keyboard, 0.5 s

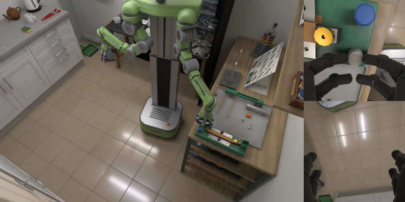R -447 1198 1485, 0 100 0, -61 0 -79, 126, tips 18 -74 147, 18 74 147, -18 74 147, -18 -74 147. L 339 1282 787, 0 100 0, -92 0 38, 20, tips 18 19 131, 18 -17 131, -18 -11 128, -18 11 128. Base. Camera 1341, -3 79 62, 100 4 0

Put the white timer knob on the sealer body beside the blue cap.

L> f1 w1 z4 thumb 0 6 1 index -1 -7 2 middle 0 -3 1 ring 0 3 1
